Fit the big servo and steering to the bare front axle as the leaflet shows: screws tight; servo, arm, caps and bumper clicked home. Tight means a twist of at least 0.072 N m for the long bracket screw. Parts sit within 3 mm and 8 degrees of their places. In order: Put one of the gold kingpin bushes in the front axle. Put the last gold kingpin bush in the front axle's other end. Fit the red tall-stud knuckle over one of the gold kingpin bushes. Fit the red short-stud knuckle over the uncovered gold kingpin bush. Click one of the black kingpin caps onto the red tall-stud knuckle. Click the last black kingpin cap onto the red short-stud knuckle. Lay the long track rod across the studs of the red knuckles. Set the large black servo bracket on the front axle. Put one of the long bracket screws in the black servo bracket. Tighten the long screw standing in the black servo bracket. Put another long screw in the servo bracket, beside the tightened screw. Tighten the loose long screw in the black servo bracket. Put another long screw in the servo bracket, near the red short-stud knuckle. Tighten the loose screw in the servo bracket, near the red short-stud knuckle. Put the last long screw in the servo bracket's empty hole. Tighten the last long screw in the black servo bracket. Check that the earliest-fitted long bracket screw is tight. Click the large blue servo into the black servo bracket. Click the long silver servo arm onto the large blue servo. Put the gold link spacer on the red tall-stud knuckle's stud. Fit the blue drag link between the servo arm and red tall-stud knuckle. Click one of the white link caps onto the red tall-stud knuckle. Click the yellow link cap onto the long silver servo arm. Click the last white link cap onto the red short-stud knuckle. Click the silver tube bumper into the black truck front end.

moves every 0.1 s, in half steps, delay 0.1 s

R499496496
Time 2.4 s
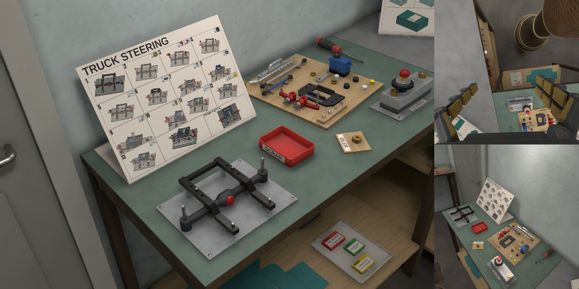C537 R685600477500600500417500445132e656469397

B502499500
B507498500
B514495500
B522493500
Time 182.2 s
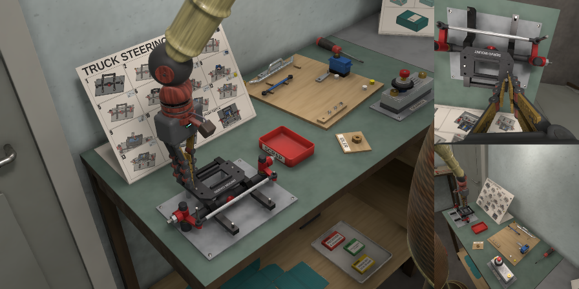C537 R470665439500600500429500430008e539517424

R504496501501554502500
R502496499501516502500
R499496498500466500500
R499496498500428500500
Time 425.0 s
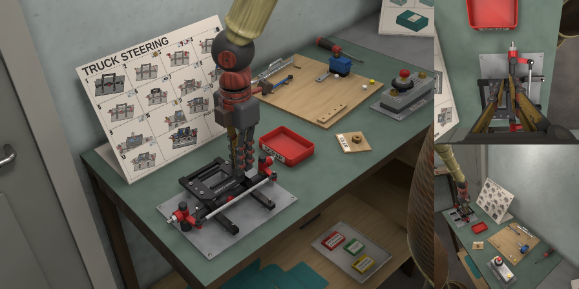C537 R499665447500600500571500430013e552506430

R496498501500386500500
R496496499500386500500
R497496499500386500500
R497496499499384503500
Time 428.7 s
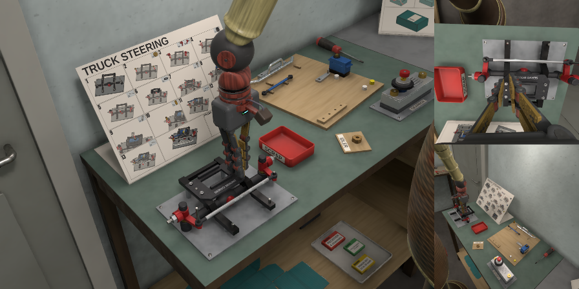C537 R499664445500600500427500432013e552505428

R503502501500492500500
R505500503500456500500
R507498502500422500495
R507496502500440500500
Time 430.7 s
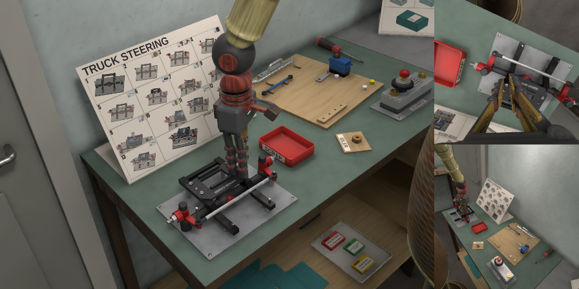C537 R499665445500600500457500410013e551506429

R502496499500508500500
R501496496500544500500
R500496494501582502497
R498496494501602502500
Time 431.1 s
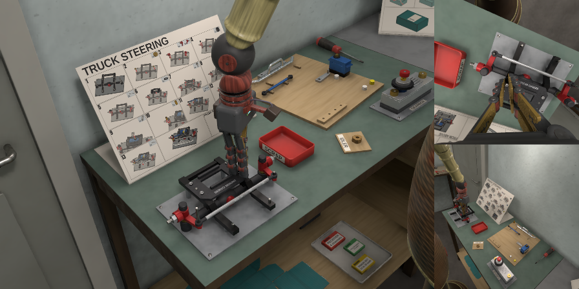C537 R499665445501600500447500415008e551506429

R496496495500600500504
R499494496500566500500
R499496498499518503500
R504496499499460503500
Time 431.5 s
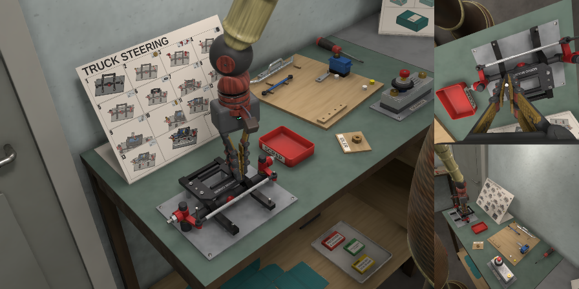C537 R498665445501600500407501464008e551506428

R507496502500416500500
R508496504500396500500
R508496504498400501496
R505496503500436500500
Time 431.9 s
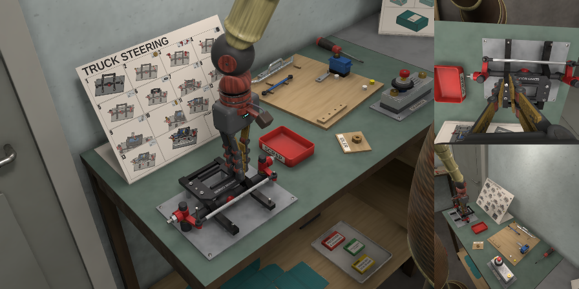C537 R499665445500600500435500424012e551506428

R504496501500476500500
hold
R504496499500508500500
R501496497500544500500
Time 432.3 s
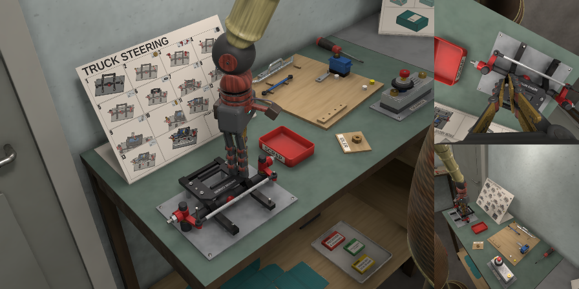C537 R499665446500600500459500409008e551506429

R498496494500582500500
R498496494500602500497
R496496495501600502505
R499496496501566502500
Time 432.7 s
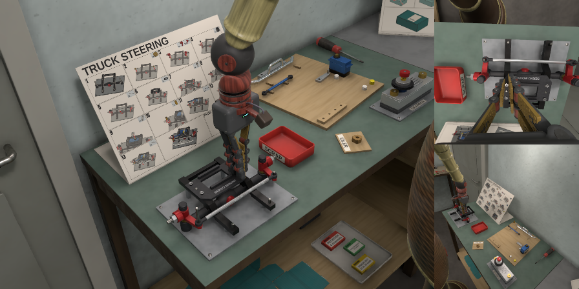C537 R499665445501600500420501439008e551506428

R499496498501518502500
R504496499498460501500
R507496502498416501500
R508498504500394500500
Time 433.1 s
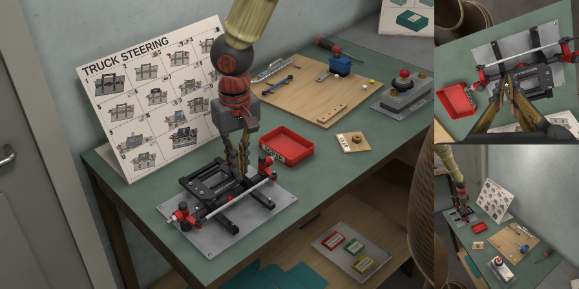C537 R498665445500600500411500454010e551506428

R508498504500398500494
R505496503500436500500
hold
hold
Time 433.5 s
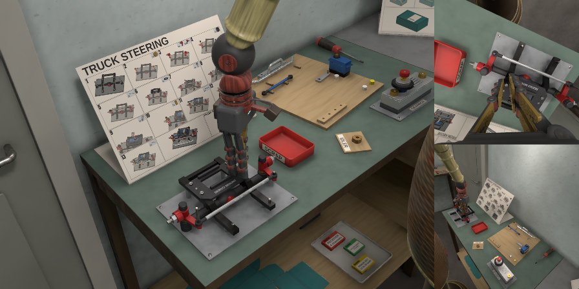C537 R499665445500600500457500410013e551506429

R504496499500508500500
R501496497500544500500
R500496494500582500500
R498496494501602502500
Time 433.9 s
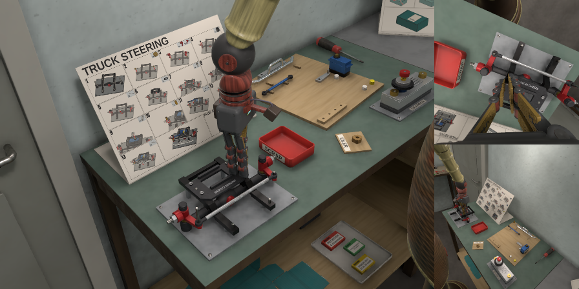C537 R499665445500600500447500415008e551506429

R496496495501600502505
R499496496500564500500
R499496498500518500500
R504496499498460501500
